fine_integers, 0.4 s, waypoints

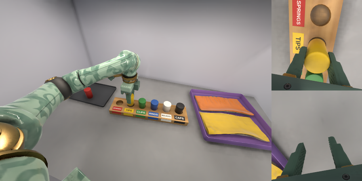R 433 -271 908, 1 -1 -100, -99 -14 -1, 45. L 506 277 879, 0 0 -100, 97 24 0, 38. Base. Head 32 41. Camera 178 44 1287, 64 39 -66, 52 -85 0
43340,-27091,90772,23741,-20539,166,4452,50576,27661,87874,19359,24692,38,3800,0,0,0,5500,7224

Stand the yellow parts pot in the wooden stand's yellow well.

43335,-27081,90779,23742,-20538,168,4452,50680,27695,87182,19355,24688,51,3522,-2,3,-1,5481,7232
